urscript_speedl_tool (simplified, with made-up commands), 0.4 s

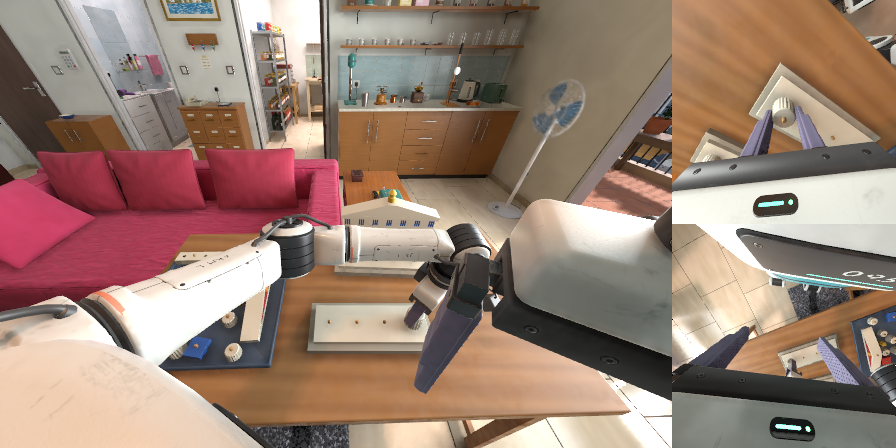R 139 219 41, 0 100 0, -87 0 49, 128. L 200 522 305, -9 99 9, -73 -1 -68, 40. Base. Camera 592, 0 61 79, 100 0 0

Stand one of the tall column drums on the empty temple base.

right: speedl(in_tool([0.000, 0.000, 0.000, 0.00, 0.00, 0.00]), a=5)
right: rq_move(0)
left: speedl(in_tool([0.001, -0.001, 0.008, 0.00, 0.00, 0.00]), a=5)
left: rq_move(149)
set_base([0.000, 0.000, 0.000])
